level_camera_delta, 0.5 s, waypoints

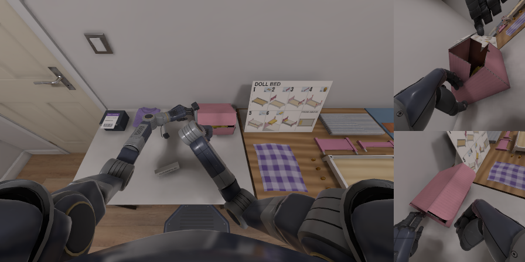R 9 578 396, -37 77 52, 93 32 19, 0, tips 21 44 80, 18 46 124, 6 44 74, -10 40 66, -22 39 60. L -48 637 535, 49 74 47, -75 63 -22, 36, tips 15 -22 125, 24 -74 125, 6 -72 126, -10 -40 66, -22 -39 59. Base. Head 0 56. Camera 1488, 0 83 56, 100 0 0

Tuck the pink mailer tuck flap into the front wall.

R500500501500500500500t500500500i499502501m500499500r500501500l500500500 L502508501500500501499t500500500i500503499m500500500r500500500l500500500 B500500500
